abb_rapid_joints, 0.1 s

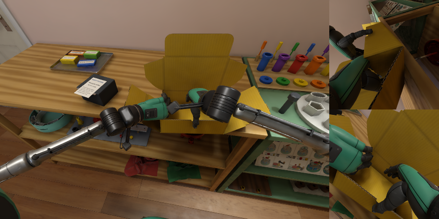R joints 62 37 -74 118 24 -75 63, 481 -15 933, 16 4 -99, 95 26 17, 94, tips 15 -7 123, 21 103 125, 4 103 125, -12 104 121, -28 102 103. L joints 20 51 -42 118 26 -19 -49, 516 98 917, 91 -2 -41, -1 100 -7, 0, tips 14 -41 123, 22 -52 126, 5 -53 125, -13 -47 121, -27 -49 109. Torso joints 282. Base. Head 10 43. Camera 116 14 1336, 66 13 -74, 17 -98 -1
T_ROB_R: MoveAbsJ [62.0,37.0,-73.5,118.4,24.2,-75.0,63.0], vmax, fine, tool0;
T_ROB_R: g_MoveTo 94.4;
T_ROB_R: Set_thumb [15.2,-6.6,123.5];
T_ROB_R: Set_index [21.0,102.9,125.1];
T_ROB_R: Set_middle [3.7,102.8,125.3];
T_ROB_R: Set_ring [-12.2,104.0,121.2];
T_ROB_R: Set_little [-27.7,102.3,103.4];
T_ROB_L: MoveAbsJ [19.9,50.9,-41.6,118.3,25.8,-19.2,-49.3], vmax, fine, tool0;
T_ROB_L: g_MoveTo 0.0;
T_ROB_L: Set_thumb [13.7,-41.0,123.2];
T_ROB_L: Set_index [21.7,-52.4,126.1];
T_ROB_L: Set_middle [4.7,-52.9,125.4];
T_ROB_L: Set_ring [-12.5,-47.3,121.5];
T_ROB_L: Set_little [-27.5,-49.2,109.1];
Set_torso [282.1];
Set_base [0.0,0.0,0.0];
Set_head [10.1,43.0];

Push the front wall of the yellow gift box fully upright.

T_ROB_R: MoveAbsJ [62.2,36.8,-73.3,118.0,24.7,-75.1,62.7], vmax, fine, tool0;
T_ROB_R: g_MoveTo 89.3;
T_ROB_R: Set_thumb [15.2,-1.6,125.5];
T_ROB_R: Set_index [21.1,99.9,125.1];
T_ROB_R: Set_middle [3.7,100.8,125.3];
T_ROB_R: Set_ring [-12.2,101.0,121.2];
T_ROB_R: Set_little [-27.7,101.3,104.4];
T_ROB_L: MoveAbsJ [19.2,50.2,-42.2,116.4,24.6,-17.8,-50.2], vmax, fine, tool0;
T_ROB_L: Set_thumb [19.8,-71.2,107.5];
T_ROB_L: Set_index [19.5,-32.1,115.8];
T_ROB_L: Set_middle [4.9,-43.9,120.7];
T_ROB_L: Set_ring [-12.5,-47.1,121.4];
T_ROB_L: Set_little [-27.4,-49.1,109.1];
Set_head [10.1,42.9];
